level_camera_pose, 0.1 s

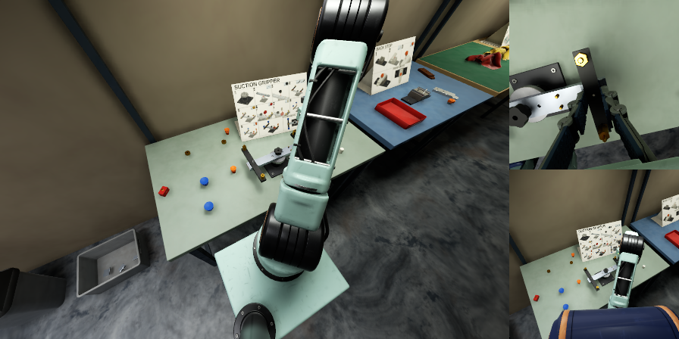R 232 598 596, 0 100 0, 89 0 46, 24. Base. Head -27 55. Camera 719, 0 82 57, 100 0 0
R558650399500600500589500546024 B500500500 E500500

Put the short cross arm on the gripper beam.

R558651399500600500589500546000
